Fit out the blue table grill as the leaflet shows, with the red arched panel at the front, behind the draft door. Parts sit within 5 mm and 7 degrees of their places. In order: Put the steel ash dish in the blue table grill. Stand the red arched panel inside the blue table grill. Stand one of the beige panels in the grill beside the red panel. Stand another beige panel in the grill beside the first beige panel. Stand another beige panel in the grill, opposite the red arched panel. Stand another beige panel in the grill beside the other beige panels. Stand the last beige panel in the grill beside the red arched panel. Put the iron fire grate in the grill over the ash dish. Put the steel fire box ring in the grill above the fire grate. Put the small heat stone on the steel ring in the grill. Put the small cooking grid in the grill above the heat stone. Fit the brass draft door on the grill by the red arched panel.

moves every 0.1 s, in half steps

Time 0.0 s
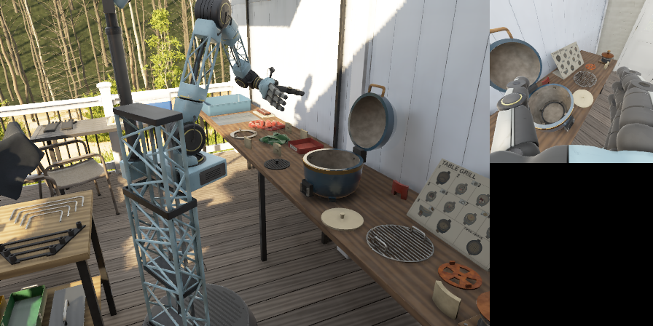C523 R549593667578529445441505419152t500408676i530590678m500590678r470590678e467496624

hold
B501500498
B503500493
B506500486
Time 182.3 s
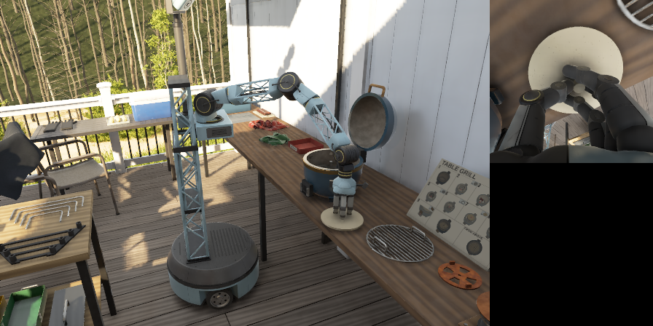C523 R601713603498600494477494403013t500493673i530493672m500529678r470493672e552585692

R500434500
R502436501
R502450501
R500472500t500514493i500499500m500479493r500499500
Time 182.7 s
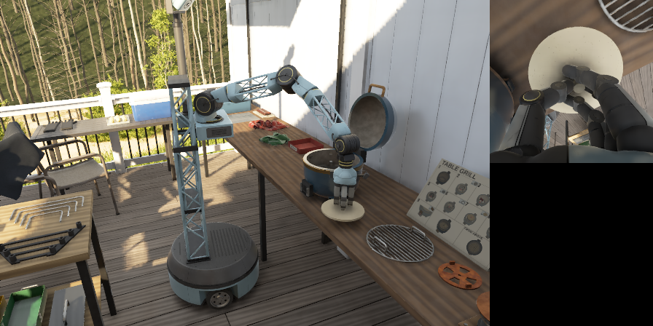C523 R601701603499600494477494403013t500493673i530493672m500529678r470493672e551577694

hold
hold
hold
R499476502t500515493m500478493
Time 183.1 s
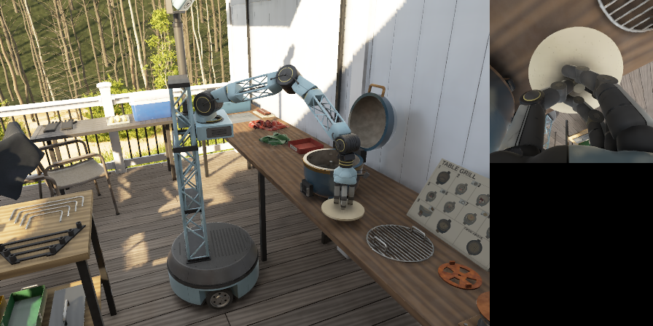C523 R601701603498600494477494403013t500493673i530492672m500529678r470492672e551576694

R499452502
R498420503
R495400506498498499500
R491382511500496500500i500499500m500476493r500499500
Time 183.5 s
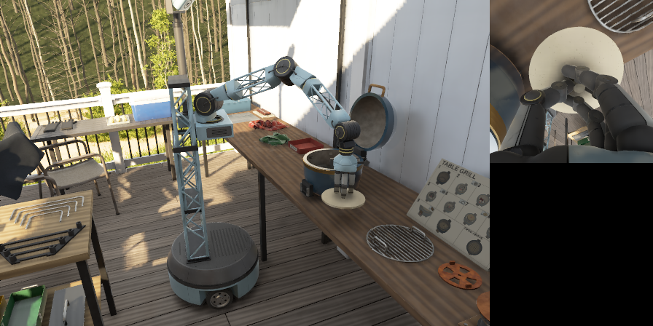C523 R601687604499600494477494403013t500494674i530492672m500530679r470492672e548566697

R486378517499496502500e481426536
R485378529499494502500e479424545
R485386547499492502500e478420554
R493406573500488500500
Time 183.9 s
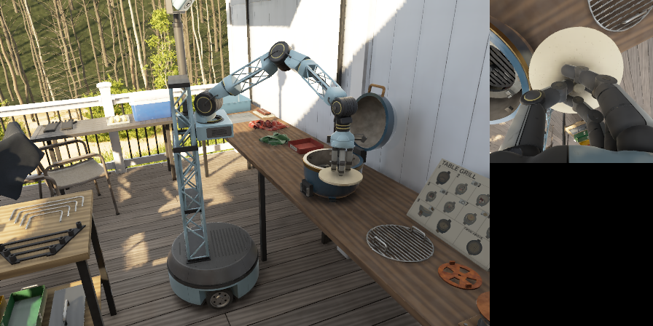C523 R598660612500600493483493402013t500493674i530491672m500530679r470491672e543549706

R504434595500486500500
R521468611500486503500
R535492617500486503500
R542510618499484502500i500499500m500476492r500499500
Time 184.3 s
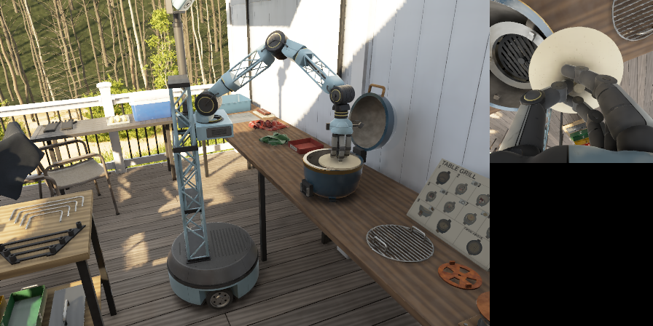C523 R603655635500600493494493400013t500493674i530491672m500529679r470491672e540537722

R540516616500486500500
R536516618500486500500e502490571
R528514619500486500500e498488573
R508506619500486500500
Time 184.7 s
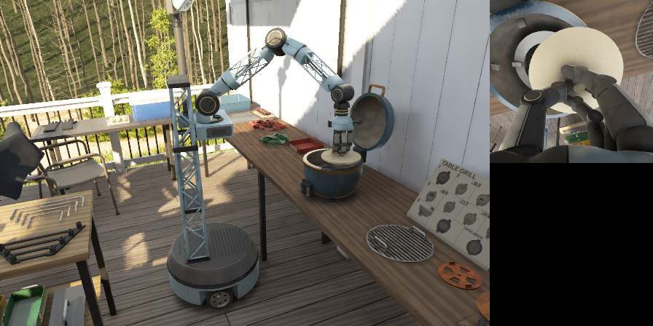C523 R610659661501600493504493400013t500493674i530490672m500529679r470490672e540535738

R486504611500486500500
R471518582500490500500
R471536549t500514493m500475491
R482538519
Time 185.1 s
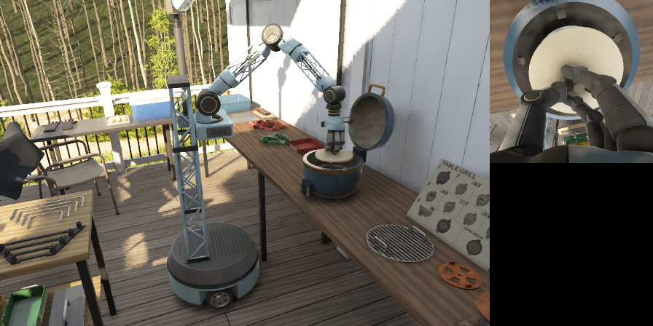C523 R605663676501600493510493401013t500493674i530490672m500529679r470490672e536529747

R495526503
R497512500
hold
hold
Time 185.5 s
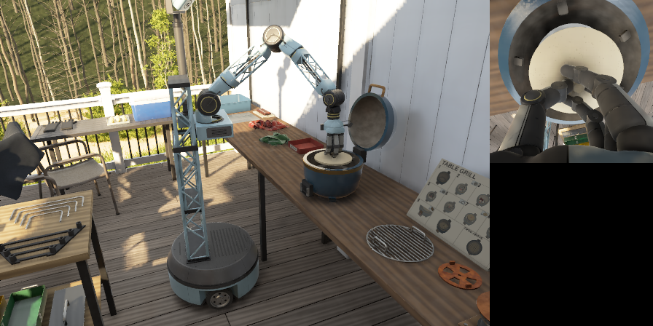C523 R604668676501600493510493401013t500493674i530490672m500529679r470490672e537531747

hold
R498518499
R497542498
R497550498500500500500
R498542496
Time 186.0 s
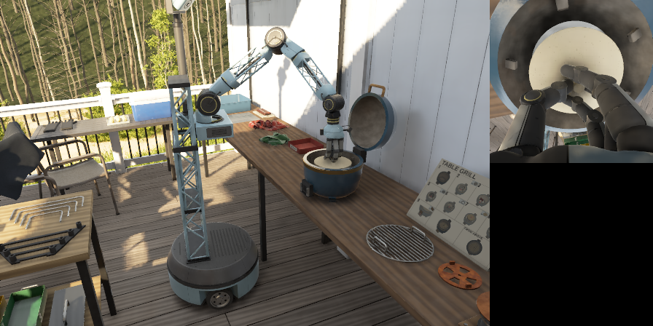C523 R604675676501600493510493401013t500493674i530490672m500529679r470490672e540534745

R498530499
R499520502
R499514502500500500500t500513494
R500514500t500510496m500481494
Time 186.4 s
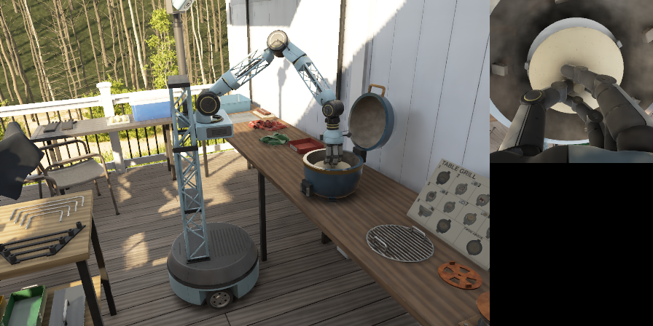C523 R604682676501600494510494401013t500493674i530490672m500529679r470490672e543538744

R501508498t500504498m500493498
Rt500500499m500501500
Rt500499500i500501500r500501500
R499500502500500500500t500499500i500502500r500502500
Rt500499500m500500499
Rt500496500i500504500m500502499r500504500
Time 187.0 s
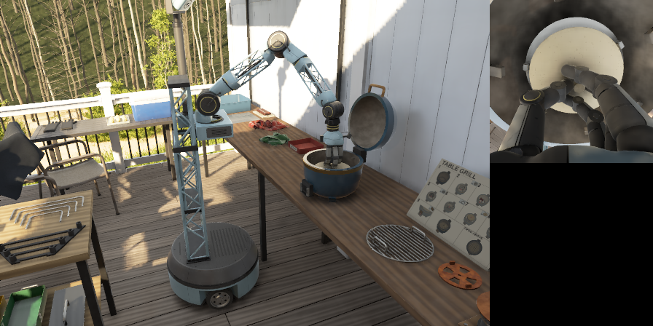C523 R604683676501600494510494401017t500492674i530492672m500532679r470492672e543538743

Rt500489501i500512503m500505499r500512503
Rt500486501i500518504m500505499r500518504
Rt500485502i500519504m500503499r500519504
R500500500t500487502i500516503m500499500r500516503
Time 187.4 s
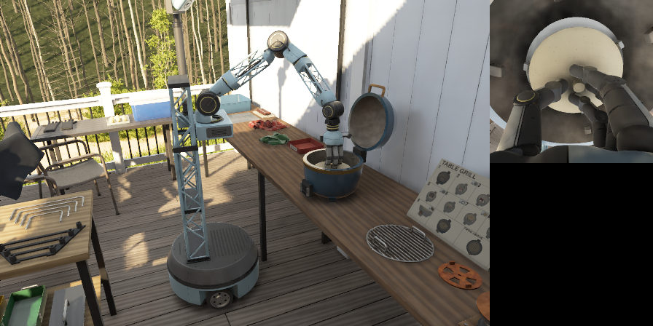C523 R604682676501600494510494401032t500482674i530508676m500537678r470508676e543538743

Rt500490502i500510502m500497500r500510502
Rt500493502m500496500
Rt500495502i500503501r500503501
Rt500496502m500497500
Rt500497502m500497500
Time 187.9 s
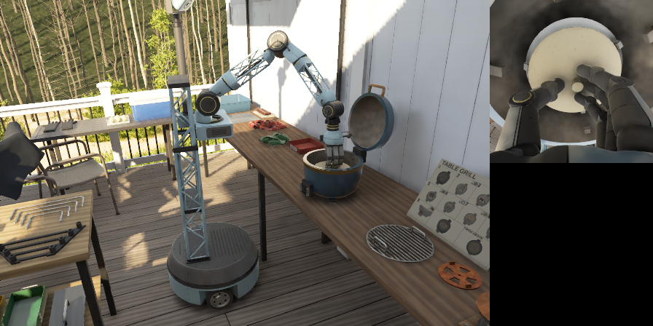C523 R604682675501600494510494401034t500476675i530518678m500533678r470518678e543538743

Rt500498502m500497500
Rm500499500
Rt500503500
Rt500509497i500495499m500495499r500495499
Rt500518493i500490497m500490498r500490497
Rt500521491i500488496m500487497r500488496
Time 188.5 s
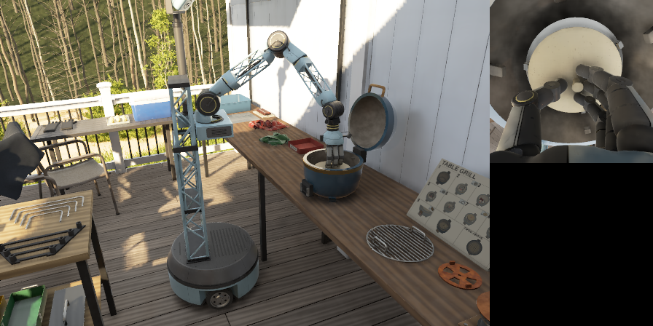C523 R604682675501600494510494401023t500483674i530514677m500530678r470514677e543538743

Rt500515493i500492497m500490497r500492497
R500498497t500504498i500501500m500493499r500501500
R499496492t500491502i500512502m500496499r500512502
Rt500483504i500518503m500498500r500518503
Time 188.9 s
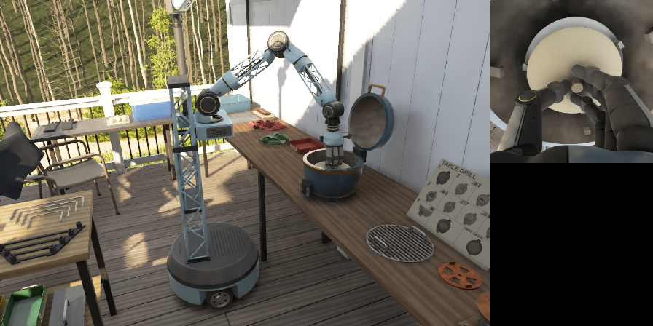C523 R604683675501600494510494401017t500487672i530511675m500528678r470511675e543538743

R500496497t500483504i500516503r500516503
Rt500487503m500499501
hold
R500498500r500501500
